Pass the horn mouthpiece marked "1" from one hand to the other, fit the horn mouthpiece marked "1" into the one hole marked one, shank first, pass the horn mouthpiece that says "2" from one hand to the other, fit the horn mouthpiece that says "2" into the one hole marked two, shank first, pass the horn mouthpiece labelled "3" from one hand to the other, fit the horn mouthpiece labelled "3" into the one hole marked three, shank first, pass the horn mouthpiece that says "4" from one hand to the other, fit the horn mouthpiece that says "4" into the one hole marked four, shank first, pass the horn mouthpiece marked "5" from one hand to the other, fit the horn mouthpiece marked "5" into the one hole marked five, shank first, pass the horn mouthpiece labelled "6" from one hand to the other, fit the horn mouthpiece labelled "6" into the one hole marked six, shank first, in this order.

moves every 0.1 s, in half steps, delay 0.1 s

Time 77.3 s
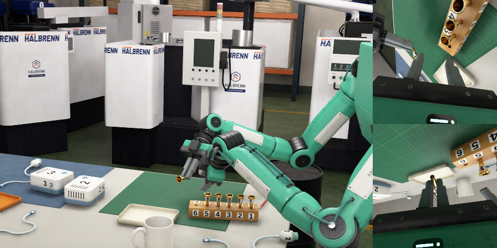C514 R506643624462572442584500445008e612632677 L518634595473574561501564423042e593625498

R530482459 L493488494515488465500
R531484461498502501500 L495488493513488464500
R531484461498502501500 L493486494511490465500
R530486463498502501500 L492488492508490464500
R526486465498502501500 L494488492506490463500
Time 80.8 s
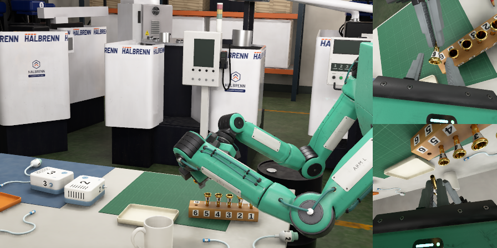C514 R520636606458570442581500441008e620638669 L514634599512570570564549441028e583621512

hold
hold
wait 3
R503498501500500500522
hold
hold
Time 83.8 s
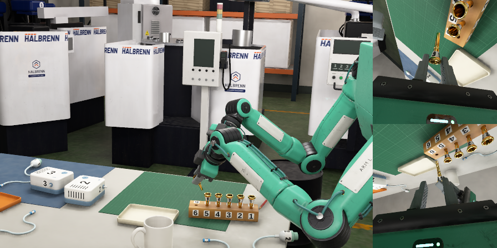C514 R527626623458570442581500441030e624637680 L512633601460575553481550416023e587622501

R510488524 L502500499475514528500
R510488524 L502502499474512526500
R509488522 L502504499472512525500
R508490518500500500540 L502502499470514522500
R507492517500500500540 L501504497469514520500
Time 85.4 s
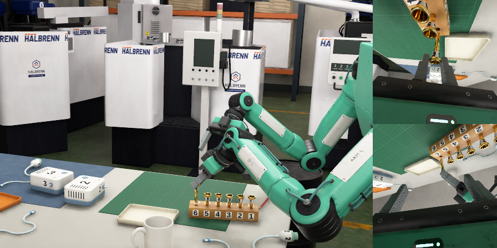C514 R530622632458570442581500441110e626637685 L512638600443576531453500412023e582617502

L504508500
L504508498499500498500
L504508498
L502510499
L502510499
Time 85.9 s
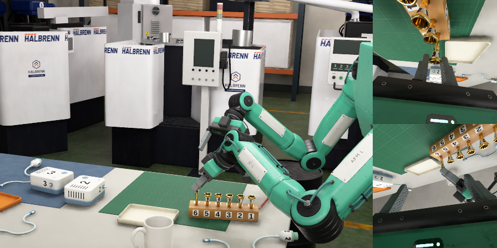C514 R530622632458570442581500441110e626637685 L512641601444577530453500412023e583617502

L502508499
L503508501e497498499
L503508501
L502508499
L504510498
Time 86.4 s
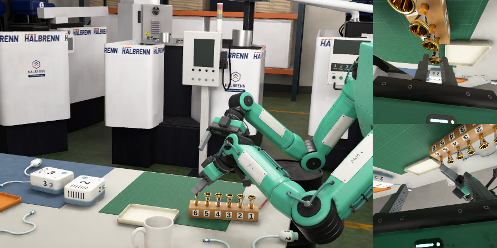C514 R530623632458570442581500441110e626637685 L512644601444577530453500412023e583618502

L504508498
L502508499
L502508499
L502506499
hold
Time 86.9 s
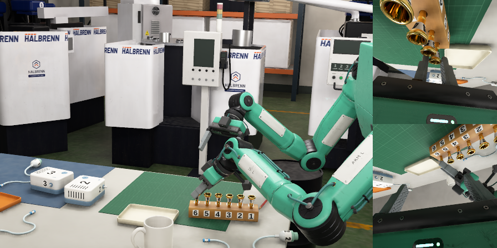C514 R530622632458570442581500441110e626637685 L513647601444577530453500412023e584619502

hold
L502500499500500500519
hold
hold
hold
L504492498
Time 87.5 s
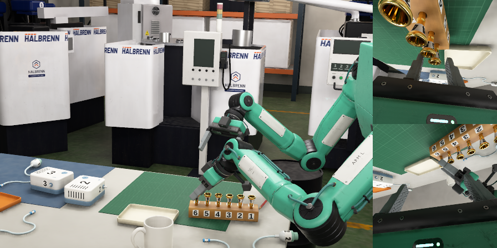C514 R530623632458570442581500441110e626637685 L512647601444577530453500412042e584619502

L506484498
L513466494
L521440489
L530418483
L537402480
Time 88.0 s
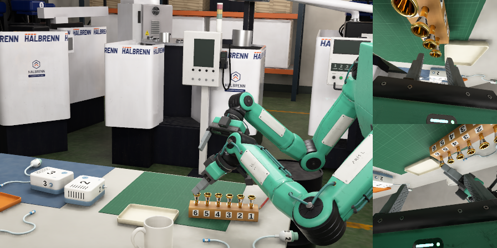C514 R530622632458570442581500441110e626637685 L516638599444577530453500412042e583616499

L540396481e476468484
L538400482e474464490
L530416485500500500540
L521442489500500500540
L512466493500500500540
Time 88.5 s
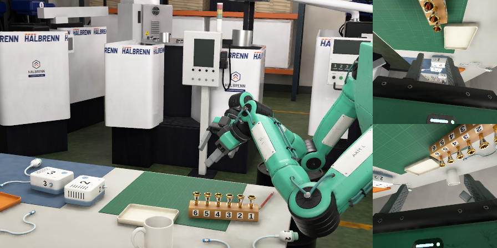C514 R530622632458570442581500441110e626637685 L524615595444577531453500412053e579610496

L506486498500500500536
hold
hold
hold
hold
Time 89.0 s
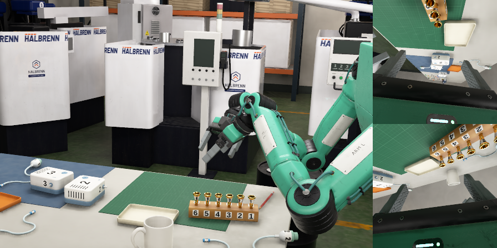C514 R530623632458570442581500441110e626637685 L525611594443577531453500412110e578609496

hold
hold
hold
hold
hold
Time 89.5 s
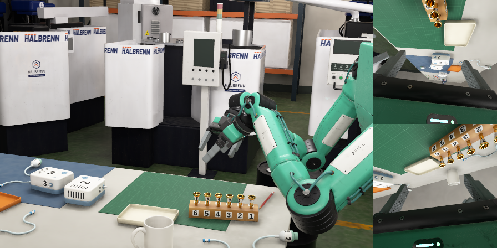C514 R530622632458570442581500441110e626637685 L525611594443577531453500412110e578609496

done
